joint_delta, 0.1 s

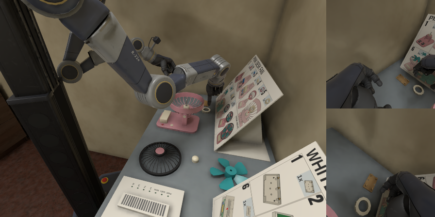R joints -12 39 -19 49 35 -56 -41, 564 65 72, 0 0 -100, 50 87 0, 35, tips 15 13 124, 15 81 125, 6 44 74, -10 40 66, -21 39 60. L joints 30 -25 -20 123 2 -51 35, 410 183 167, 36 -44 -82, -77 -63 0, 26, tips 15 -18 124, 15 -76 125, 6 -44 75, -10 -40 66, -21 -39 60. Torso joints 684. Base. Camera 191 -602 490, 17 83 -54, 98 -22 -3

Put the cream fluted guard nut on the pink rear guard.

R499497501495501507497501t500500500i500500500m500500500r500500500l501500500 Lt500500500m500500500r500500500l500500500 B500500500
